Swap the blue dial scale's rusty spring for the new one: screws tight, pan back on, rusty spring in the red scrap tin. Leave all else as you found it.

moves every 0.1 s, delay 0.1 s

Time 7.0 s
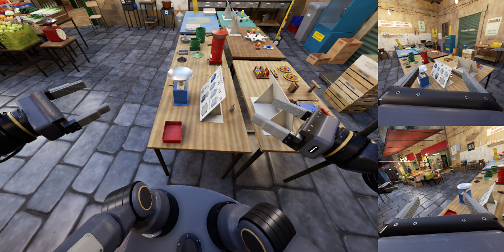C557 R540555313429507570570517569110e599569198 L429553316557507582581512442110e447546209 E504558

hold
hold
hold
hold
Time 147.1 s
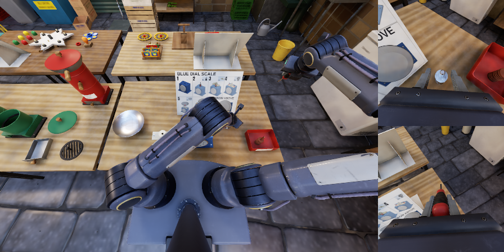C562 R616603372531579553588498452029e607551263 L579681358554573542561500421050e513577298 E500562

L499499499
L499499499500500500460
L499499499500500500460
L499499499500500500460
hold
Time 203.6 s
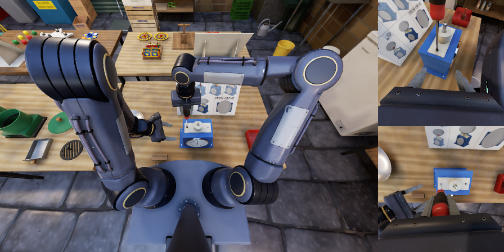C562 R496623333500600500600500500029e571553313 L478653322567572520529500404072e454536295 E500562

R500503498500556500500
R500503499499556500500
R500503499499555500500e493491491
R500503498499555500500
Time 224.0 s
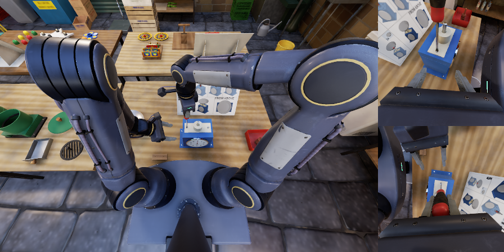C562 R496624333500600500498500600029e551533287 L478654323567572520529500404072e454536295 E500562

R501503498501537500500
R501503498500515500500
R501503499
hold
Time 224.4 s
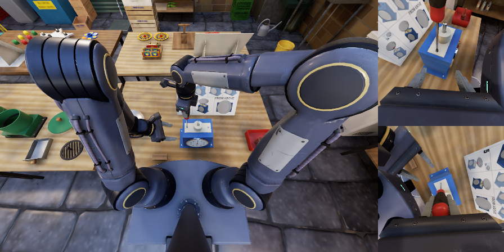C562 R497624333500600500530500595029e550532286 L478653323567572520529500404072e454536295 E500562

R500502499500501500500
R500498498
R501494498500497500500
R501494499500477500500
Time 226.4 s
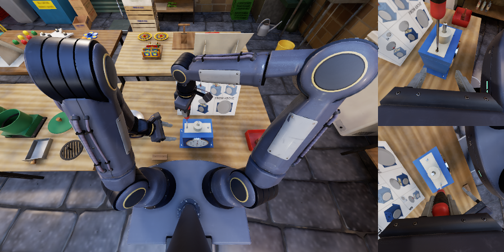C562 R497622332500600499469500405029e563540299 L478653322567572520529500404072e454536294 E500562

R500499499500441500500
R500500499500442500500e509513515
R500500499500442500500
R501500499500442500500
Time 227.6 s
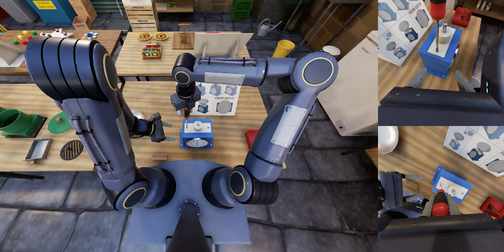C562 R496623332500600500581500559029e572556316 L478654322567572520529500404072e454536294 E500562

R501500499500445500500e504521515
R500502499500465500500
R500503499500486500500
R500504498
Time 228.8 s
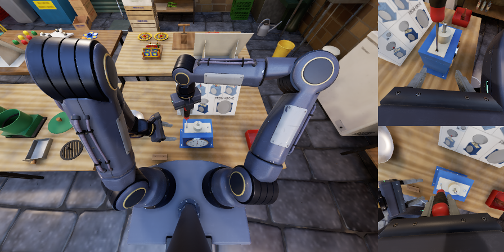C562 R496624333500600500596500528029e572556315 L478654322567572520529500404072e454536295 E500562

R501503498500557500500e494487488
R501503498500558500500
R501503499500557500500
R500503499500557500500
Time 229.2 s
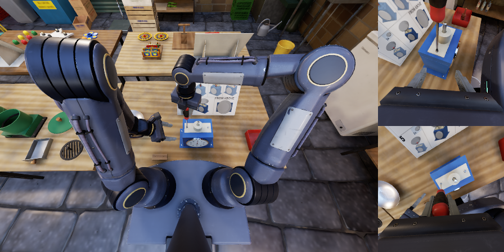C562 R497624333500600500582500443029e569548308 L478653323567572520529500404072e454536295 E500562

R500503499499558500500
R500503499499557500500
R500503498500556500500
R500503498500556500500e493492491
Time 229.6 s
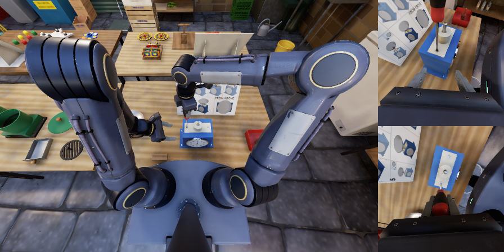C562 R497624333500600500526500404029e566544304 L478653323567572520529500404072e454536295 E500562

R500503498499557500500
R501503499499557500500
R500503498499558500500
R500503498500558500500
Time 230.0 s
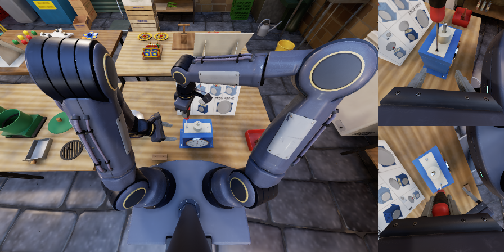C562 R497624333500600500441500419029e562540298 L478654323567572520529500404072e454536295 E500562

R500503498500557500500
R501503498499556501500
R501503499499556501500
R500503498499558500500
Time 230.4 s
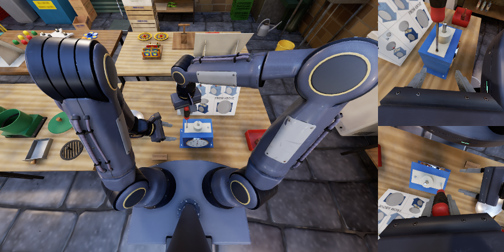C562 R497624333500600500401500484029e559537294 L478654323567572520529500404072e454536295 E500562

R500503498500555500500e493497495
R500503498500536500500
R501503499499517501500
R501503499499506501500
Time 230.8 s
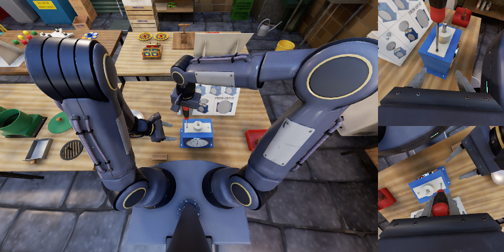C562 R496624333500600500405500532029e557536292 L478653323567572520529500404072e454536295 E500562

hold
R500503498500503500500 L499498499500500500484
R500502498500499500500 L494493497
R500501499500495500500 L488485497e489491481
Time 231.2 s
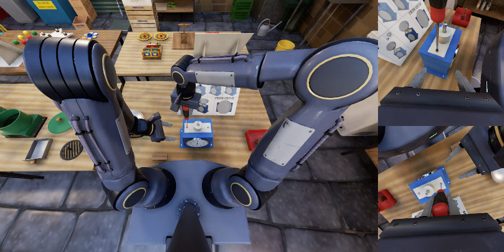C562 R496624333500600500405500533029e557536292 L478653322567572520529499404072e454536294 E500562

R500497499500495501500 L482475502501502498500e483488474
R500492499500497500500 L479468512501505496500e481491476
R500484499500498500500 L483466527501507493500e488498495
R500479500500498501500 L491469540501509491500e499506518
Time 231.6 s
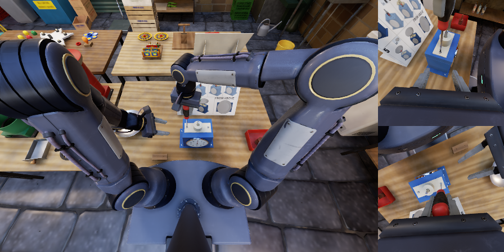C562 R497622333500600500404500527029e557535292 L470642326570569518525500403056e447532285 E500562

R500478505500497506500 L496472547501509490500e503512532
R499482510500496511500 L497472549502509489500e502516535
R497492514500496515500 L497472548502509488500
R496503516501496518500 L499473547502509488500
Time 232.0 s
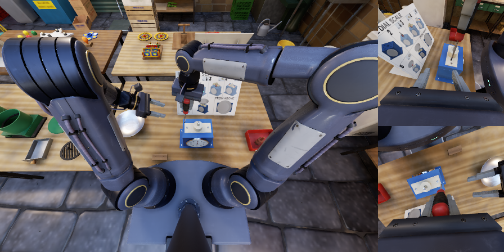C562 R496614336486599500403487522029e563535290 L468629347582556508511498401056e447538298 E500562

R496509517501496520500 L503478543502508489500
R497510517502495520500 L509484537503507490500
R497510517502496519500 L514494521503504494500
R497510517502496520500 L515501508
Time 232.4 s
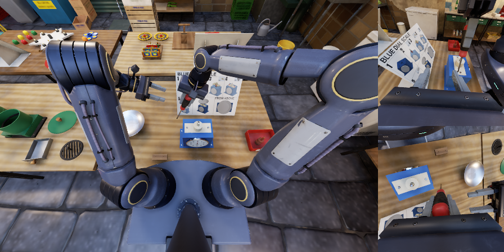C562 R494618343463593500408463516029e568537291 L470623362589546501501500400056e446544307 E500562

R497510516502496520500 L511503500e508503503
R497510516503496520500 L506502499501500500500
R497510517503496520500
R497509517503497519500
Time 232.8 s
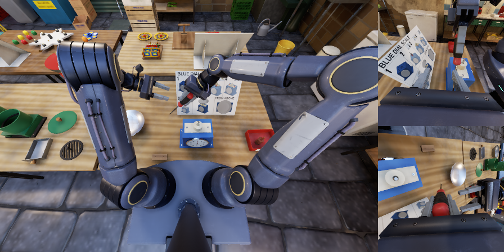C562 R493623351436576500424436508029e579545299 L474624362589545501500502400056e448545309 E500562

R497509518503497519500
R497509518504497520500
R498508516504497518500
R499507513504498516500
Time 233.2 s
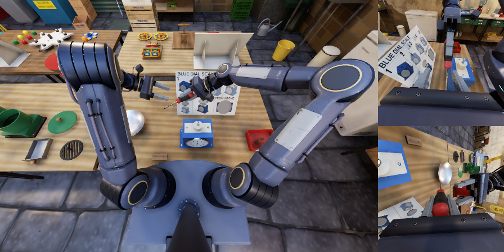C562 R491627359418557500443418502029e590560308 L474624362589545501500502400056e448545309 E500562

R499504510503499512500
R499502507502499508500
R499501503501499504500
R500501500500500502500
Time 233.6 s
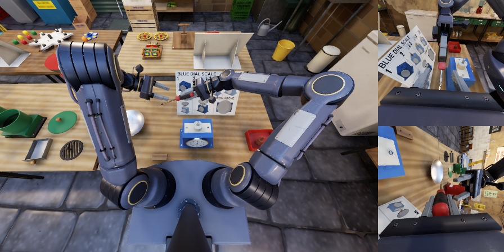C562 R491628362411546501454411498029e595569312 L474624362589545501500502400056e448545309 E500562

hold
hold
hold
L509504499
L518508499
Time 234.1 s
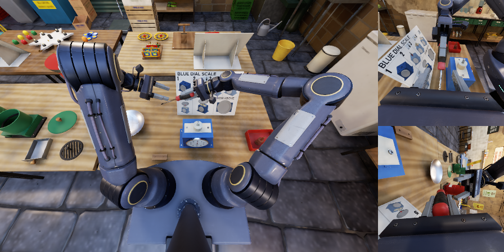C562 R491628362411545501455411498029e596570312 L474624362589545501500502400056e448545309 E500562

L527512499
L529513499
L526513499
L519509499
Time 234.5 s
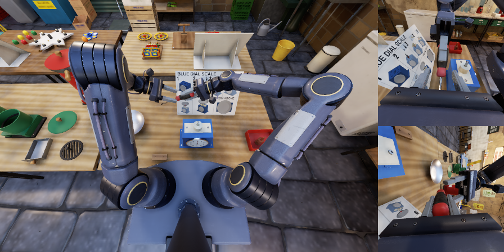C562 R491628362411545501455411498029e596570312 L485629362589545501500501400056e452546310 E500562

L510505499
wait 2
L500499499500500500460
L500499499500500500460
L500499499500500500460
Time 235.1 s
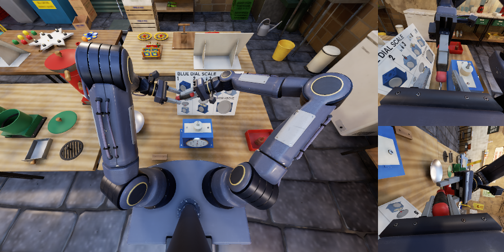C562 R491628362411545501455411498029e596570312 L489631362589545501500501400056e454547311 E500562

hold
L499499499501500500460
hold
hold
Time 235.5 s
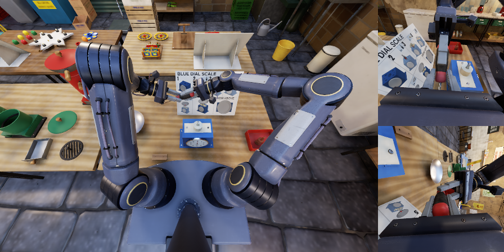C562 R491628362411545501455411498029e596570312 L489631362589545501500502400027e454547311 E500562

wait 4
R500499499500500500525
hold
hold
R500500498
hold
hold
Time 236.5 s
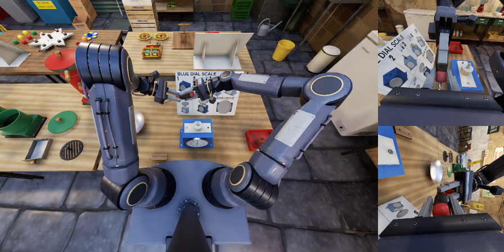C562 R491629362411545501455411498053e596570312 L488631362589545501500502400027e454547311 E500562

hold
hold
R503497499
R511493499
R522488499
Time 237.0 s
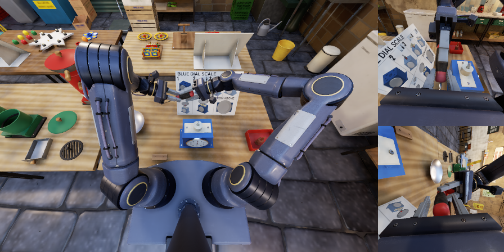C562 R493627362411545501455411498054e597569311 L488631362589545501500502400027e454547311 E500562

R532483499
R540481498496502500500 L496500502499499501500
R545482495488505499500 L489502509497496502500e502504505
R548490489479510497540 L479505518495491504500e501506508
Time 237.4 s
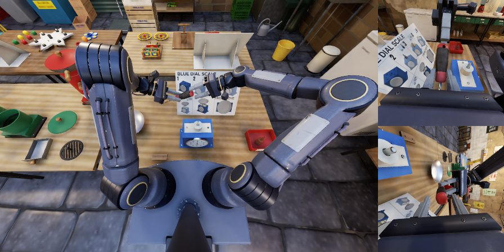C562 R509621361411545501455411506054e602564301 L487632364588547502502500400027e454548312 E500562

R546502481472515495540e505479469 L469507527494487506500e499508510
R545511474469518493540 L461509534494485508500
R545514472468519492540 L457511538494484509500
R545513472468520492540 L456513539495482509500
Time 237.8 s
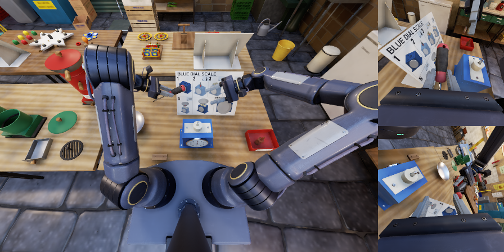C562 R528624352415553501455428552073e602554288 L472636378581556515523493403027e453552316 E500562

R544514472469520492536 L457517538495482508500
R545514472469521492500 L458522537496481508500e498521518
R546514472469523492500 L458528536496481508500e499524519
R544513473470523492500 L460532534497480508500e498525519
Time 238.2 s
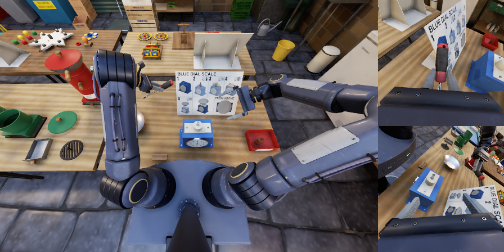C562 R547629341422562501472463589109e598546277 L455645393568567530548490413027e451560323 E500562

R540512475471524493500 L462534532498480507500e496526519
R532510480476520494500 L464537531498480506500e497528518
R523507485484514496500 L465541530498480506500e496532518
R513504492492507497500 L465542529499480506500e496533517
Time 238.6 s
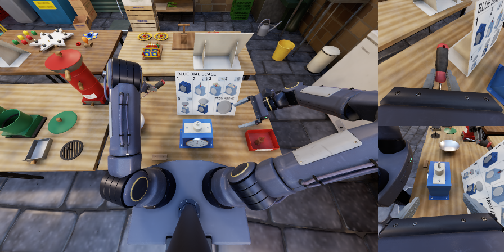C562 R560633334427568500496495600109e596543274 L442658405554573542568492427027e450568329 E500562

R506501496497503499500 L466542528500480505500e496534516
R502500498499501499500 L467541527500480504500e495536515
L467542527501480504500e494538513
L471539523501482504500e494537511
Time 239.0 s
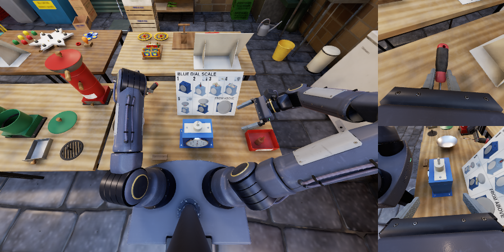C562 R562634332428569500501500600109e595543272 L428675417536576554586496448027e448582336 E500562

L478536517502487503500e494533508
L487529509502492502500e496527506
L494524503e495521504
L499518500
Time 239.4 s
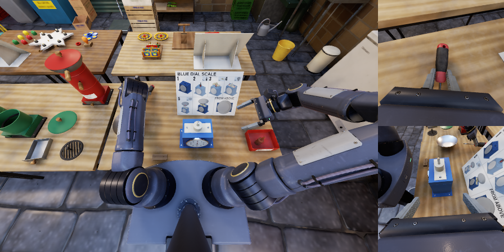C562 R562634332428570500500500600109e595543272 L420690424524576560593500463027e445597340 E500562

L500515499500500500500
L500511499500500500529
hold
hold
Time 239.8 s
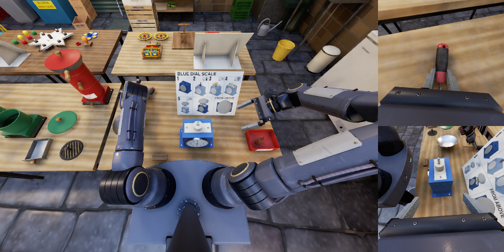C562 R562634332428570500500500600109e595543272 L420695424524576560593500463027e444601340 E500562

hold
hold
hold
hold
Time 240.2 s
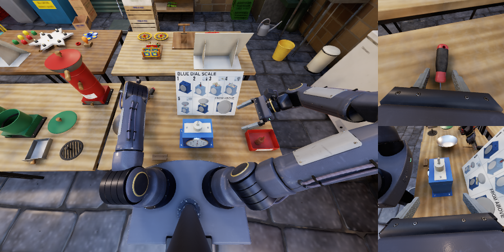C562 R562634332428570500500500600109e595543272 L420695424524577560593500463056e444601340 E500562

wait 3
L498493494
L495485487
L492474479
L490468471e501465493
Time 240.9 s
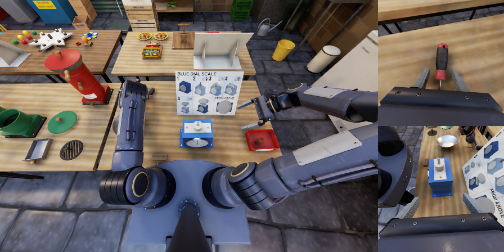C562 R562634332428570500500500600109e595543272 L419692421523576560593500463056e444597339 E500562

L488468463e501462490
L486471456501501501500e499461487
L485477452503506505500e496465486
L484480450506513510484e495470486
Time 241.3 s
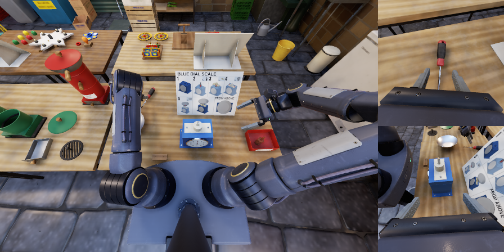C562 R562634332428570500500500600109e595543273 L414679405523576561593502462056e443578334 E500562

L485482449508520516500e495474487
L485483449509524520500e495478488
L485484448510526523500e495481489
L484487448510526523500e494486491
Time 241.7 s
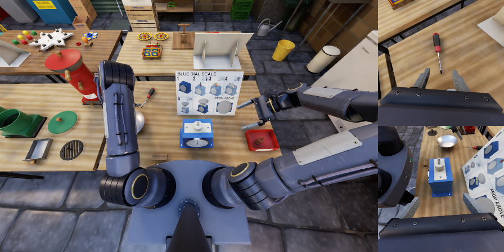C562 R562634332428570500500500600109e595543273 L408672385523574563575528440046e441568329 E500562

L484489447510526523500
L484492446509526523500
L484494446509526524500e485498496
L484496446510526524500e483503499
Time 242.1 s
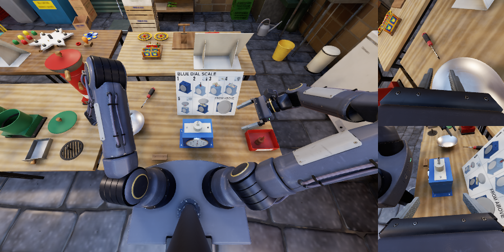C562 R562634332428570500500500600109e595543273 L401668363522572565536557426040e437564326 E500562

L484499447509525524500e479508501
L483501446509524523500e473510500
L484502446507519518500e468512499
L485504448505512511500e464515497
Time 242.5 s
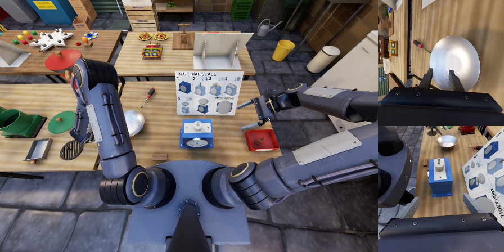C562 R562634333428570500500500600109e595543273 L395667342521570568489571430040e426568325 E500562

L488512457503505505500e465521499
L491521469
L495522482
L497518490
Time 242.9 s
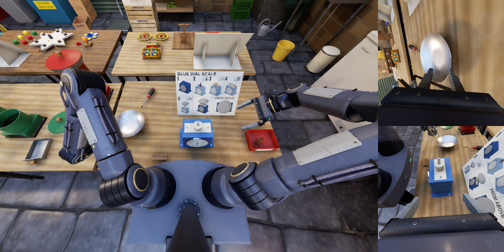C562 R562634333428570500500500600109e595543273 L390673326521569569480572434040e413577325 E500562

L499510496
L500505498
hold
hold
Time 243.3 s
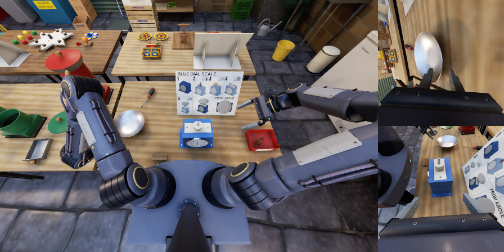C562 R562634333428570500500500600109e595543273 L390677325521569569480572434040e411580326 E500562

L500499499
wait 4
L501499499
hold
hold
hold
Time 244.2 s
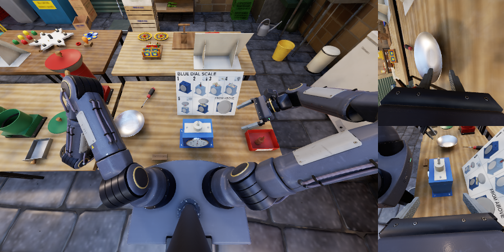C562 R562634333428570500500500600109e595543273 L390677325521569569480572434040e411580326 E500562

L502507505
L503514511
L505519516
L506520518e508515510
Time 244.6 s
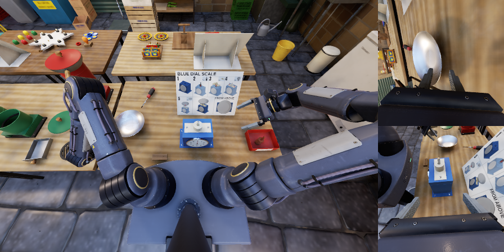C562 R562634333428570500500500600109e595543273 L391681328521570569480572433040e412581327 E500562

L505518517
L505514514
L502507507
hold
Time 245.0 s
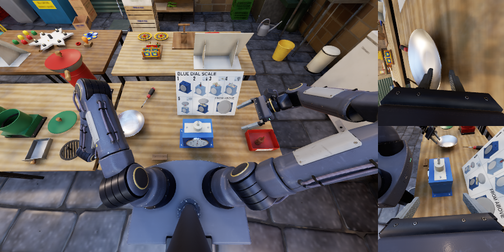C562 R562634333428570500500500600109e595543273 L393688334521569569480572434040e414587330 E500562

hold
L500499499500500500460
hold
hold
hold
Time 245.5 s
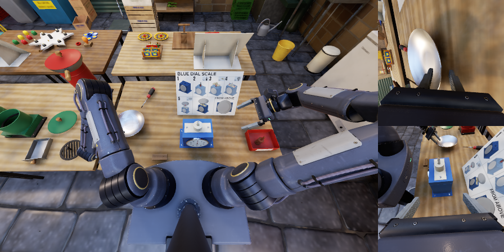C562 R562634333428570500500500600109e595543273 L393688334521570569480572433026e414587330 E500562

hold
hold
L500500498
L500494498
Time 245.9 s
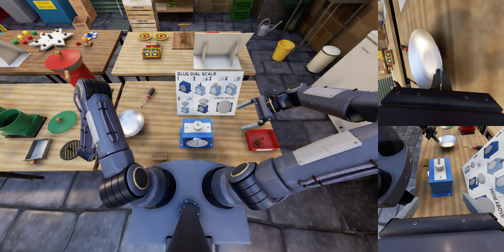C562 R562634333428570500500500600109e595543273 L393688335521569569480572434003e414587330 E500562

L500488498
L500484499
L501484499
L500489500
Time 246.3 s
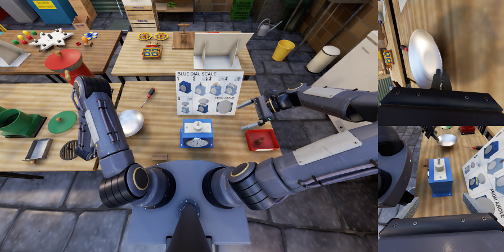C562 R562634333428570500500500600109e595543273 L393684334521570568480571433002e416583329 E500562

L500495500
hold
hold
L508493499502503500500
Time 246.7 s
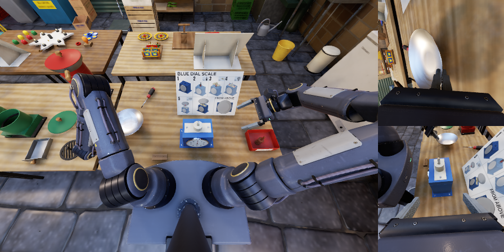C562 R562634333428570500500500600109e595543273 L393682334521570568480571433002e417580328 E500562

L519488498502506500500e511492502
L532481498502509499500
L541476498501512499500
L547472497501514499500e533470496
